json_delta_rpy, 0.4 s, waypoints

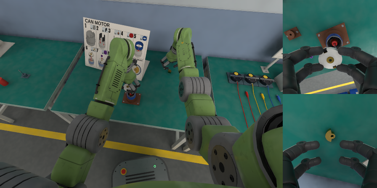R 689 -289 41, 17 3 -98, -17 98 0, 36, tips 18 -26 131, 18 26 131, -18 26 131, -18 -26 131. L 503 3 112, 0 0 -100, -65 -76 0, 25, tips 19 21 130, 18 -20 130, -18 -19 130, -18 21 130. Base. Camera 102 -12 690, 52 -8 -85, -15 -99 0

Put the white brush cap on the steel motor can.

{"right": {"position": {"x": 0.0, "y": 0.2, "z": 0.0}, "thumb": {"thumb_x": 0.0, "thumb_y": -0.1, "thumb_z": 0.1}, "index": {"index_x": 0.0, "index_y": 0.4, "index_z": -0.1}, "middle": {"middle_x": 0.0, "middle_y": -0.5, "middle_z": 0.2}, "ring": {"ring_x": 0.0, "ring_y": 0.1, "ring_z": 0.0}}, "left": {"position": {"x": -1.3, "y": -13.8, "z": -6.2}, "rotation": {"roll": -0.3, "pitch": 0.1, "yaw": -4.5}, "grip": 0.08, "thumb": {"thumb_x": -0.1, "thumb_y": -2.8, "thumb_z": -1.6}, "index": {"index_x": 0.0, "index_y": 6.8, "index_z": -2.8}, "middle": {"middle_x": 0.0, "middle_y": 6.2, "middle_z": -2.5}, "ring": {"ring_x": 0.0, "ring_y": -8.8, "ring_z": -3.8}}, "base": {"forward": -0.1, "left": 0.1, "turn_left": 0.0}}
